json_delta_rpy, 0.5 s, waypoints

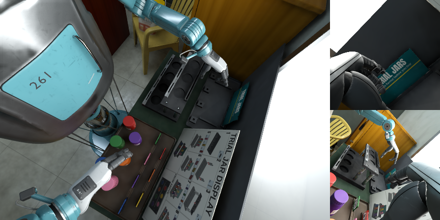R 319 -142 1088, 11 32 -94, 29 89 34, 96, tips 15 -12 123, 21 106 124, 4 106 125. L 490 341 1042, 26 0 -96, -96 0 -26, 76, tips 15 6 125, 21 -105 124, 4 -65 125. Base. Camera 425 -88 1578, -10 35 -93, 89 45 7

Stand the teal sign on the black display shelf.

{"right": {"position": {"x": -0.1, "y": -0.1, "z": 0.0}}, "left": {"position": {"x": 76.9, "y": 6.7, "z": 4.3}, "rotation": {"roll": 0.3, "pitch": -9.6, "yaw": -0.1}, "grip": 0.53, "thumb": {"thumb_x": -0.1, "thumb_y": -16.0, "thumb_z": -0.3}, "index": {"index_x": -0.4, "index_y": 19.7, "index_z": 0.5}, "middle": {"middle_x": 0.0, "middle_y": 4.5, "middle_z": -0.2}}}
